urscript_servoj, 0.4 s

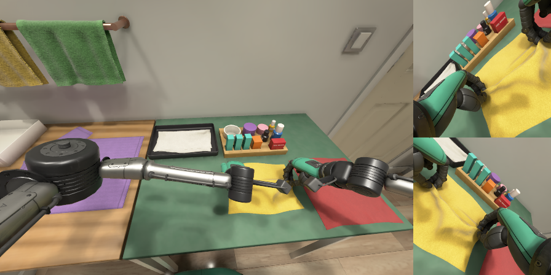R joints 82 100 -103 133 44 -37 46, 386 -326 814, -1 1 -100, 99 14 -1, 0, tips 17 45 121, 23 59 125, 5 56 124, -10 43 56, -22 42 51. L joints 79 7 -101 102 31 -82 92, 404 -136 795, 1 0 -100, -98 22 -1, 0, tips 18 -49 119, 23 -60 125, 5 -54 123, -10 -43 56, -22 -42 51. Torso joints 228. Base. Head -5 36. Camera 148 -7 1282, 71 -7 -70, -9 -100 1
servoj([1.4291, 1.7368, -1.7912, 2.3191, 0.7694, -0.6532, 0.8108]) # right
rq_move(255) # right
set_thumb([0.017, 0.045, 0.121]) # right
set_index([0.023, 0.059, 0.125]) # right
set_middle([0.005, 0.056, 0.124]) # right
set_ring([-0.010, 0.043, 0.056]) # right
set_little([-0.022, 0.042, 0.051]) # right
servoj([1.3844, 0.1140, -1.7556, 1.7835, 0.5393, -1.4231, 1.6062]) # left
rq_move(255) # left
set_thumb([0.018, -0.049, 0.119]) # left
set_index([0.023, -0.060, 0.125]) # left
set_middle([0.005, -0.054, 0.123]) # left
set_ring([-0.010, -0.043, 0.056]) # left
set_little([-0.022, -0.042, 0.051]) # left
set_torso([0.228])
set_base([0.000, 0.000, 0.0000])
set_head([-0.0874, 0.6296])

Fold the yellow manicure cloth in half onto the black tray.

servoj([1.4327, 1.7374, -1.7803, 2.3205, 0.7879, -0.6616, 0.7990]) # right
set_thumb([0.018, 0.064, 0.112]) # right
set_index([0.021, 0.045, 0.120]) # right
set_middle([0.005, 0.045, 0.118]) # right
set_little([-0.021, 0.041, 0.051]) # right
servoj([1.3890, 0.1115, -1.7457, 1.7788, 0.5573, -1.4365, 1.5977]) # left
set_thumb([0.018, -0.062, 0.113]) # left
set_index([0.021, -0.046, 0.120]) # left
set_middle([0.005, -0.046, 0.119]) # left
set_ring([-0.011, -0.042, 0.056]) # left
set_little([-0.021, -0.041, 0.051]) # left
set_head([-0.0873, 0.6281])
